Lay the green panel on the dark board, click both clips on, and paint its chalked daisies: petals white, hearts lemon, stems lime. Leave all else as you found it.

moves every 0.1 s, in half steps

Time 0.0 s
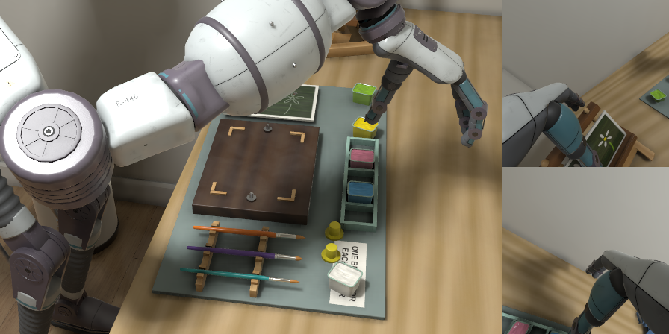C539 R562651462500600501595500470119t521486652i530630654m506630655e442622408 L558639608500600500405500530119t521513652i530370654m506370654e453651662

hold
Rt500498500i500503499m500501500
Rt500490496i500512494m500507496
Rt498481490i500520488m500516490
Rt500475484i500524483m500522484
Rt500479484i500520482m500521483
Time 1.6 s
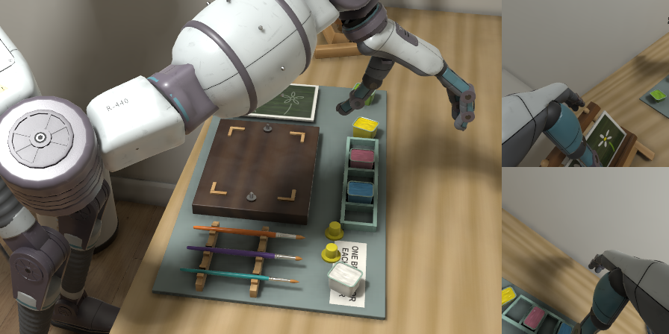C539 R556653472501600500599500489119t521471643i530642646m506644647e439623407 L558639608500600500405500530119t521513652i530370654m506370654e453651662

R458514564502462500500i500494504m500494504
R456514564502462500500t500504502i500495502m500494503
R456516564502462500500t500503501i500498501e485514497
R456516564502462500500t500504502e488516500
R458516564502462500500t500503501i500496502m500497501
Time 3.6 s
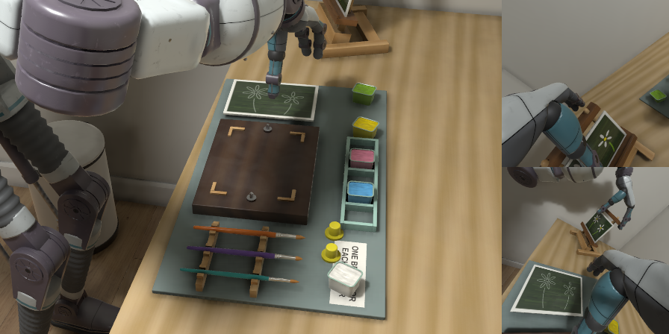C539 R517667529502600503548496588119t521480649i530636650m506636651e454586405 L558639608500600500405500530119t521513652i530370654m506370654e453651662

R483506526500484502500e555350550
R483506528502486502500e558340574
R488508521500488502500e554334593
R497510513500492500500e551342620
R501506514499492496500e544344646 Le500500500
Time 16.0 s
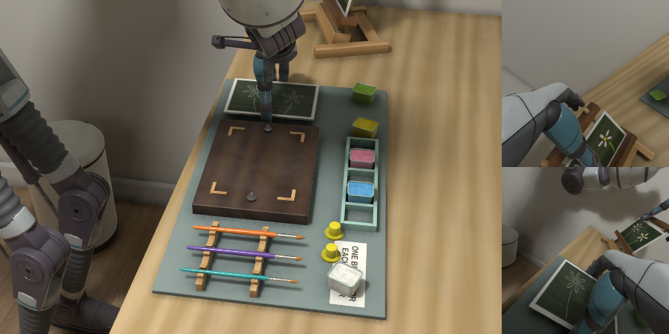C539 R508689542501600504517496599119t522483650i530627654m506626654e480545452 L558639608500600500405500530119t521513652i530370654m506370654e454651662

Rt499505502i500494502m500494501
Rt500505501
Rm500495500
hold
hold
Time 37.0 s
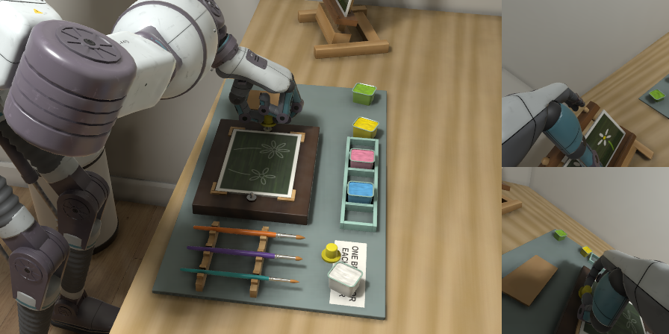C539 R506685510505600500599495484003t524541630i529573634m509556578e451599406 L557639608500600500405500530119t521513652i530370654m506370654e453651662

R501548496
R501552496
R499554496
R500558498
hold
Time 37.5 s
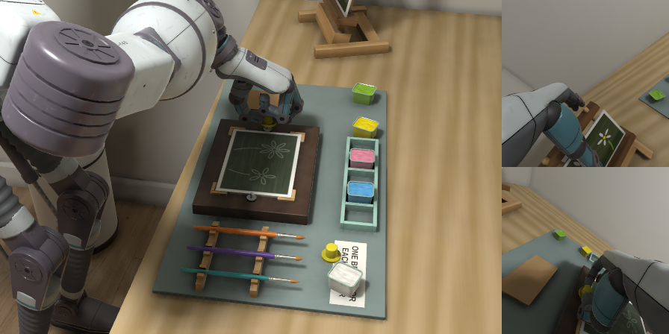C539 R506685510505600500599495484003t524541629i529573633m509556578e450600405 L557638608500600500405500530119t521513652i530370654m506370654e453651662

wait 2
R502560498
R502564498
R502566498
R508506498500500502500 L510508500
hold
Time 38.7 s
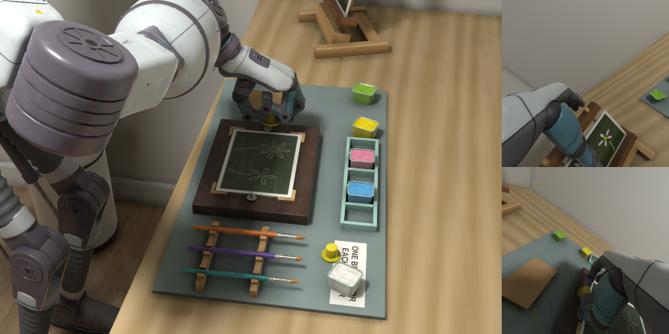C539 R507684510505600501599495484002t524541632i529572636m509556578e451599405 L558639608500600500405500530119t521513652i530370654m506370654e453651662

R500506498
R498500498
R498494498
R500492498t501513494i500486492
R500492500t501509496i500489494
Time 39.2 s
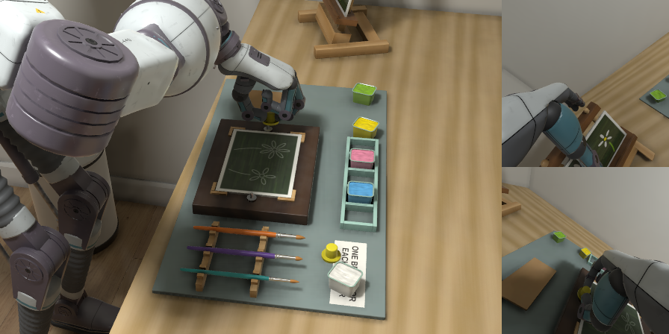C539 R507683509505600501599496484002t524541633i528572636m509556578e451598405 L558639608500600500405500530119t521513652i530370654m506370654e453651662

Rt501505498i501493496
hold
Rt501506498i501493496
hold
hold
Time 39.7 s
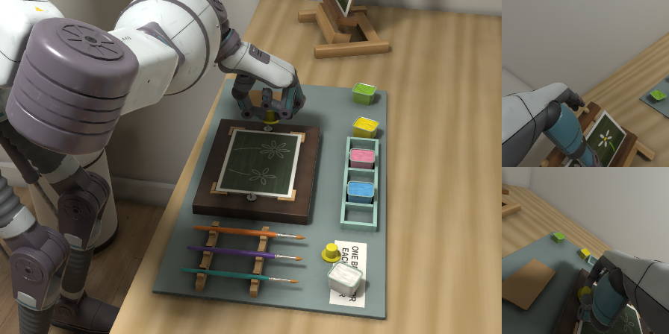C539 R507682510505600500599495484003t524540633i527572636m509556578e451598405 L558639608500600500405500530119t521513652i530370654m506370654e453651662

hold
hold
R500504500
hold
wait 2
R498502498504500499500
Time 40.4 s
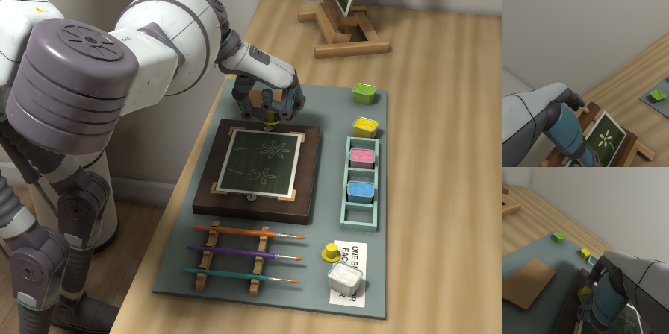C539 R507682510505600501599495484003t524540633i527572636m509556578e451598405 L558639608500600500405500530119t521513652i530370654m506370654e453651662

R497502496508500500500
R495504495515500501500
R495504495518500500500 L500500498
R494506493516500501500t500508497
R497504496512500500500t499507497
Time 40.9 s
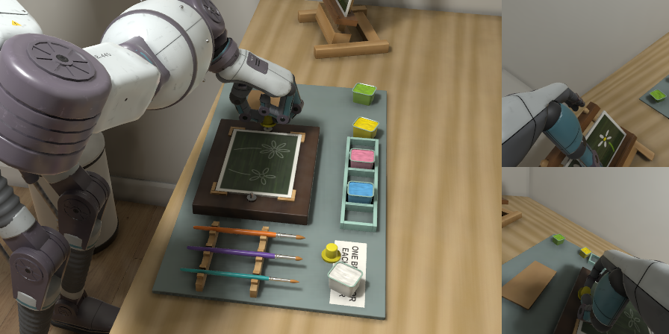C539 R506683509504599513599498484003t524540633i527572636m509556578e444600399 L558639608500600500405500530119t521513652i530370654m506370654e453651662

Rt500507497
R500502500
hold
hold
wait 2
R500502500
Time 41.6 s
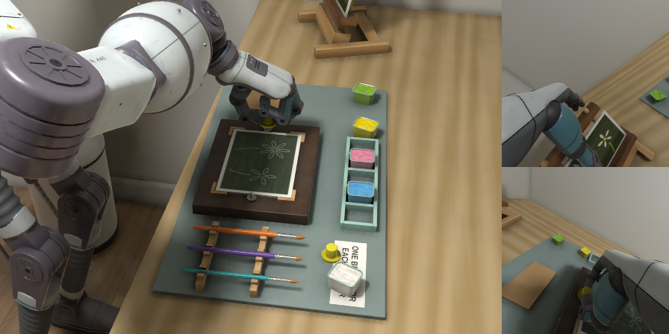C539 R506683509505599515599498484003t523540633i527572636m509556578e442600398 L558639608500600500405500530119t521513652i530370654m506370654e453651662

R500506500
R500510500
R498512500
R498512500
R500514500
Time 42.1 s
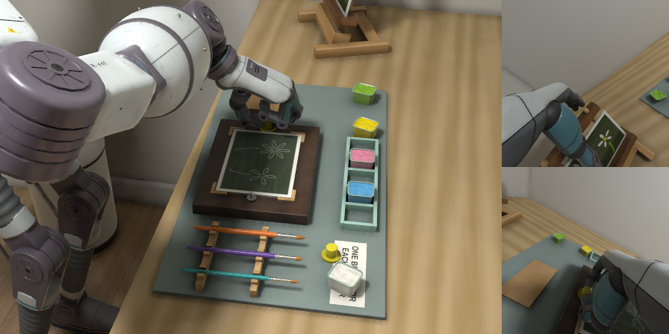C539 R506686509505599515599498484003t523541633i527572636m509556578e442602398 L558639608500600500405500530119t521513652i530370654m506370654e453651662

R500518498
R498520498
R498522498500500502500t501508498i502491497
R500524500t501509497i502490496
R500524500t502511497i502488495
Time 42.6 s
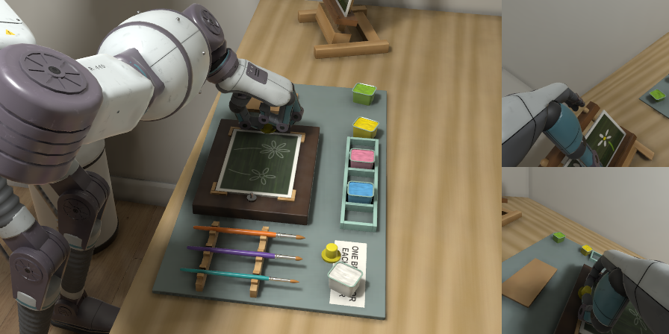C539 R506687509505599515599498484003t523541631i528572634m509556578e442602398 L558639608500600500405500530119t521513652i530370654m506370654e453651662

Rt503512497i502487495
Rt503514496i502486494
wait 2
R498516500
R498512500
R498504500
R498498500
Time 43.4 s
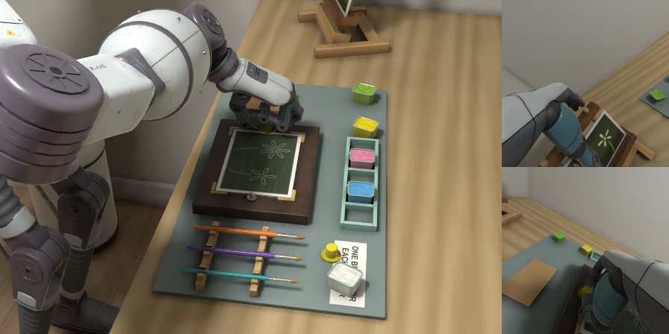C539 R506687509504599515599498484002t523541632i527573635m509556578e442602398 L558639608500600500405500530119t521513652i530370654m506370654e453651662

R500496500
hold
Rt502509497i502489495
Rt501506499i501493497
Rt501506498
hold
Rt501505498i501495497
R500502500t500502499i500498499
R500504500t500499500i500501500
hold
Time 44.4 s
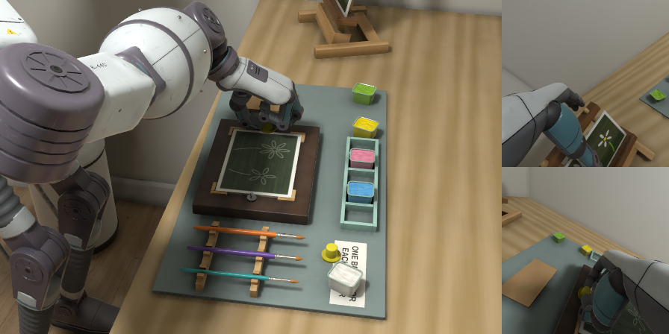C539 R506686509504599515599498484005t523540633i527574636m509556578e442602398 L558639608500600500405500530119t521513652i530370654m506370654e453651662

R498500500t500499500i500501500
R500498500t500499500i500501500
R500496500t500497500i499503500
R500492500t501492501i499508499m500499504
R500490500t501493500i499508499m500498508
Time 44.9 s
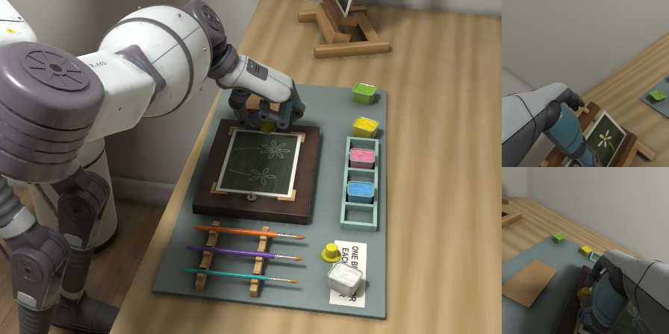C539 R506685509504599515599498484013t523534633i526580636m509555580e442601398 L558639608500600500405500530119t521513652i530370654m506370654e453651662

R501490496t501497500i499505499m500499510
R504488489498500500500t501501500i500501500m500499509
R507480474m500500506e493472487
R512474459496500501500m500500504
R518470439496500501500
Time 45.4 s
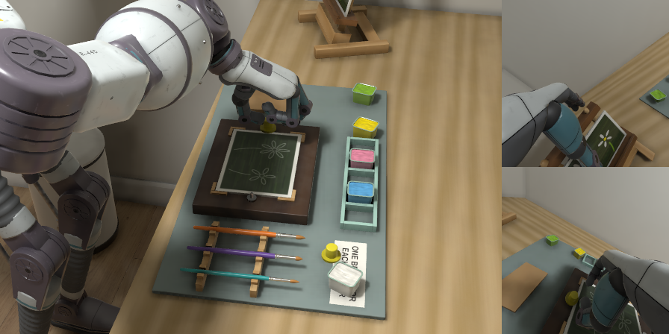C539 R508680502504599513599498484014t524534633i526582635m509554592e440596395 L558639608500600500405500530119t521513652i530370654m506370654e453651662

R521472424496500501500
R525474411496500501500
R527478403496500501500
R529482400494500501500e447460462
R529486400494500501500e453462469
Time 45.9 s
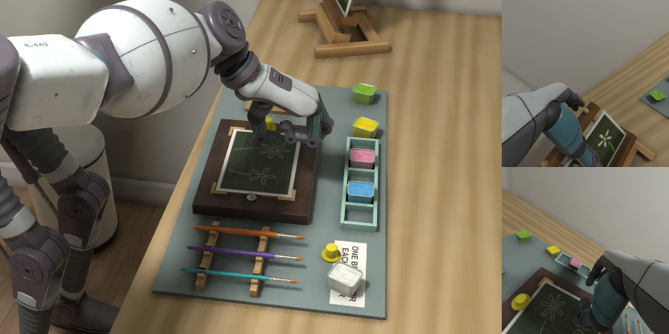C539 R515674477503600509599498484014t524534633i526582635m509554592e427586385 L558639608500600500405500530119t521513652i530370654m506370654e453651662

R529490400496500501500e454468473
R528494398496500501500e454474475
R530496398494500499500e459478478
R528500398e464484485
R525504405496502501500
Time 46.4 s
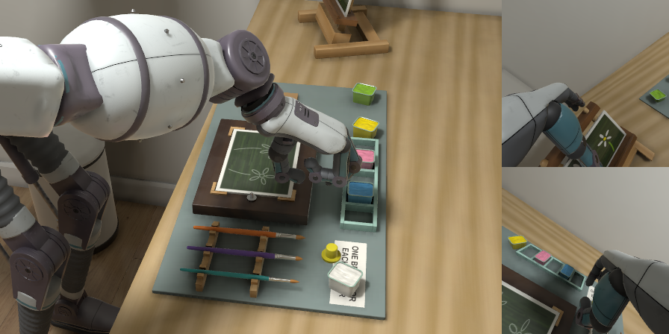C539 R523673450503600505599498484014t524534633i526582635m509554592e416579378 L558639608500600500405500530119t521513652i530370654m506370654e453651662

R525506411494502501500
R522518428494500501500
R517524443494500499500
R510526461
R505526476496500499500
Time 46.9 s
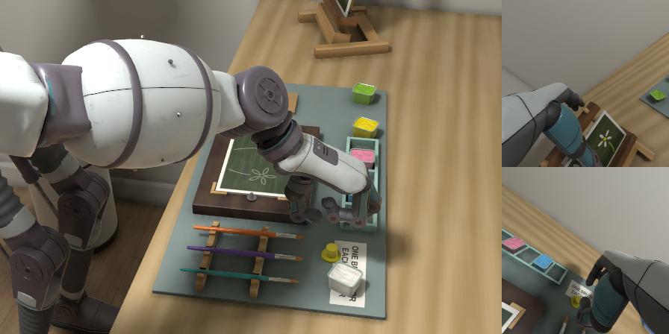C539 R527678434503600500599497484014t524534633i526582635m508554592e412579377 L558639608500600500405500530119t521513652i530370654m506370654e453651662

R503520487
R503512495498500500500
R502506498
hold
hold
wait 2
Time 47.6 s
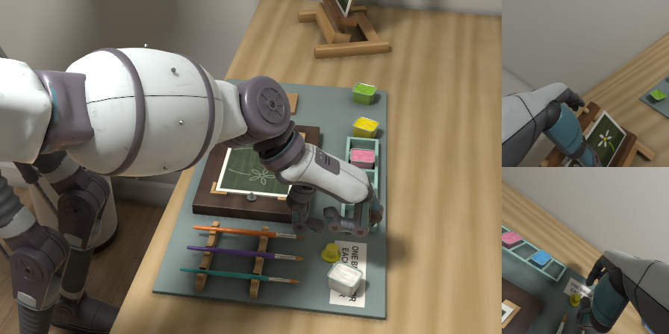C539 R528680433503600499599497484014t524534633i526582635m509554592e413580377 L558639608500600500405500530119t521513652i530370654m506370654e453651662

hold
hold
hold
R500498500
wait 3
R502504500
R502510500
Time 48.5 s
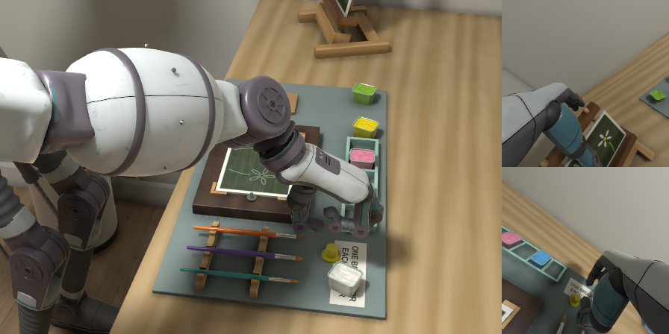C539 R528681433503600499599497484014t524534633i526582635m508554592e413580377 L558639608500600500405500530119t521513652i530370654m506370654e453651662

R504516501
R504520501
R504524501500500498500e509508504
R502526502
R502528500
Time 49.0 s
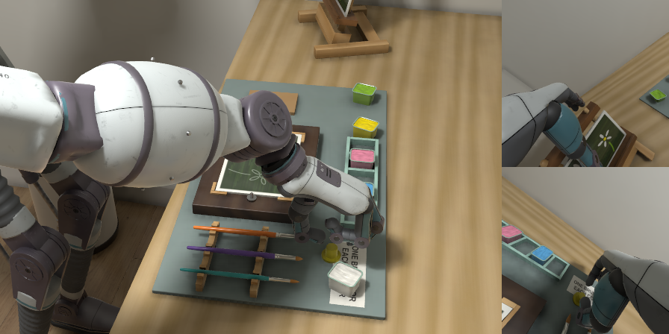C539 R529687433503600499599497484014t524534633i526582635m508554592e415583378 L558639608500600500405500530119t521513652i530370654m506370654e453651662

R502526500
R500520500
R500512500
hold
hold
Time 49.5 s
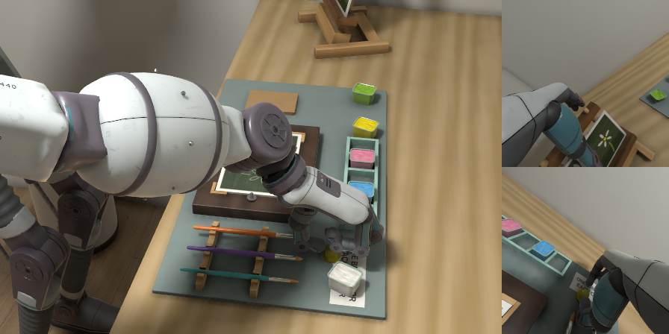C539 R529690433503600499599497484014t524534633i526582635m509554592e416585379 L558639608500600500405500530119t521513652i530370654m506370654e453651662

hold
R500502500t500503500i500496500
R500504500t500505500i501495500
Rt500504500i501495500
Rt500503500i501495500
Ri500495500
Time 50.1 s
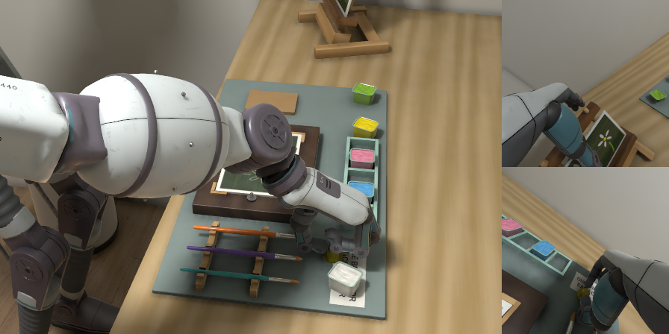C539 R529691433503600499599497484007t524538633i527577635m509554592e416586379 L558639608500600500405500530119t521513652i530370654m506370654e453651662

Rt500502500i500495500
Rt500503500i501495500
Rt500499500i500499500
R500498500t500502498i500497498m500500499
R498496500500502500500t501506497i501495497m500500496
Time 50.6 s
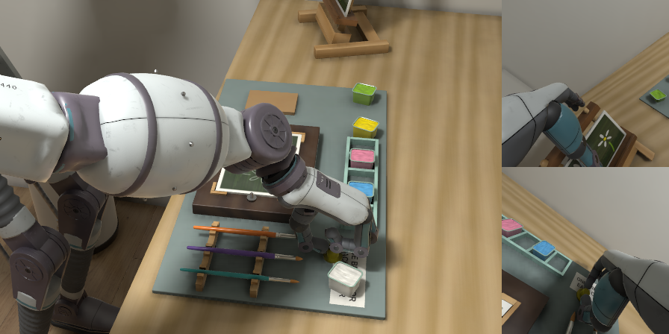C539 R529691433503600499599497484004t524539634i527572636m509554592e416585379 L558639608500600500405500530119t521513652i530370654m506370654e453651662

R496488503500506500500t501508496i502493496
R493478506500510500500i501494497m500500496
R490468510500518500500t501508497i501492496m500500496
R485464515500526500500m500500496
R477464525500532500500m500500496
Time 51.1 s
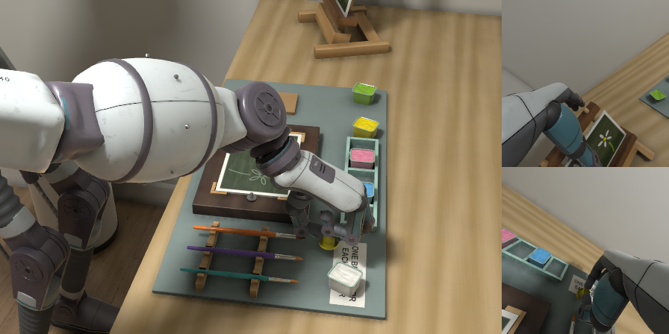C539 R527684435503600499596496471002t525540633i527572635m509554586e415585378 L558639608500600500405500530119t521513652i530370654m506370654e453651662

R466466532500534500500m500500496
R457472539500536500500e518500509
R450478547498538500500m500500496
R447484552498536500500
R445490552498536502500
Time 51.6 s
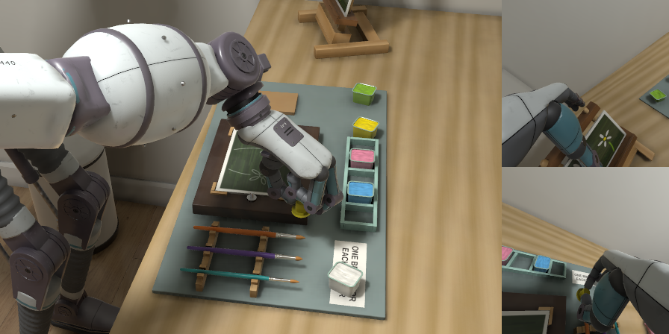C539 R515677445504600498581496441002t525540633i527572635m509554580e418586380 L558639608500600500405500530119t521513652i530370654m506370654e453651662

R445494552500536502500m500502499
R445498552498536502500
R448506547498536502500
R457508541498536502500e547528531
R468512533498532502500e543522530
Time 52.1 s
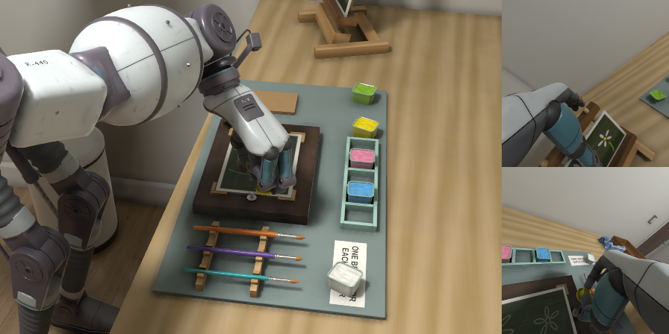C539 R501677457503600497557496418003t525540633i527572635m509556579e427593386 L558639608500600500405500530119t521513652i530370654m506370654e453651662

R479514525500528502500e540510526
R487512515500520502500e533496520
R491508508498512502500e525490513
R498500502e518484509
R498502500500502500500e513482503
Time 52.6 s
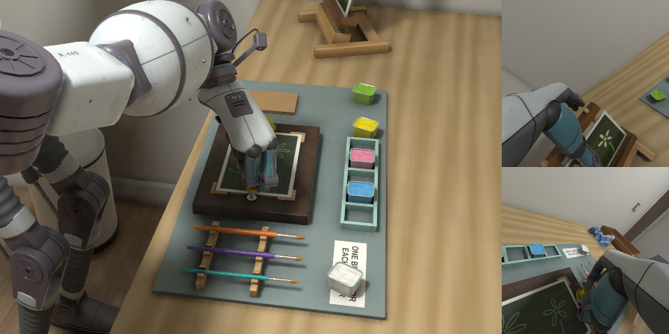C539 R498679461501600496543496410003t525540633i527572635m509556579e435592391 L558639608500600500405500530119t521513652i530370654m506370654e453651662

Re511480502
hold
Re507486503
hold
hold
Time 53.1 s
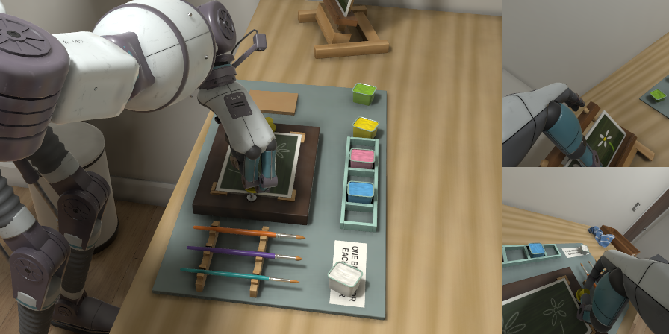C539 R498679461502600497543496410003t525540633i527572635m509556579e437589391 L558639608500600500405500530119t521513652i530370654m506370654e453651662

hold
R500504500t501510497i502491496
R498506498t501513495i502488494
R495510497i502487493
R495514497t502514494i503486493
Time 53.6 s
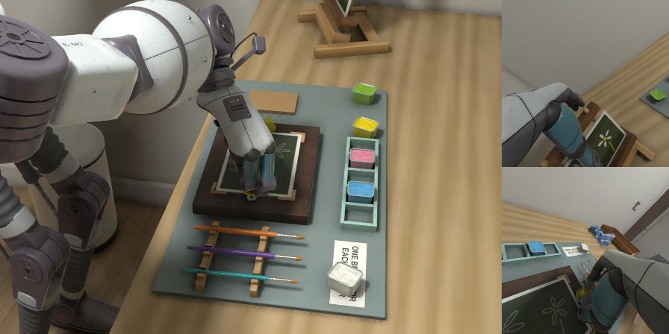C539 R497681461501600497543497410003t524541633i527572635m509556579e436589391 L558639608500600500405500530119t521513652i530370654m506370654e453651662

R498516498
R500514500
R500514500
R500516500
R500518500
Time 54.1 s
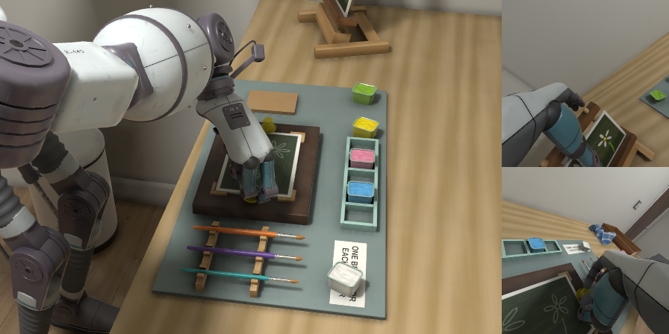C539 R497684460502600497543496410003t524541633i529572636m509556579e436591391 L558639608500600500405500530119t521513652i530370654m506370654e453651662

R500524500
R500526500
R500528500
hold
R500526500
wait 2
R500520500
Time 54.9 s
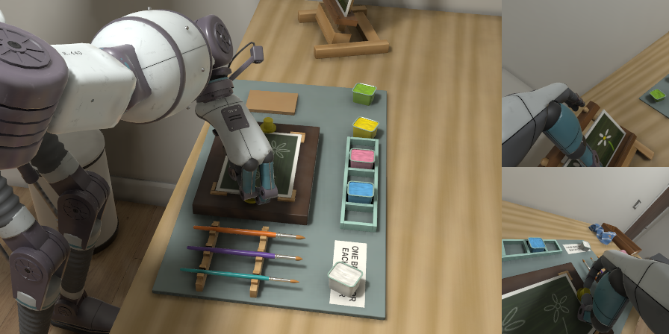C539 R497685460503600497543496410003t523540632i529572635m509556579e436592391 L558639608500600500405500530119t521513652i530370654m506370654e453651662

R500512500
R502504502
R500496502
R500494502
R500494500
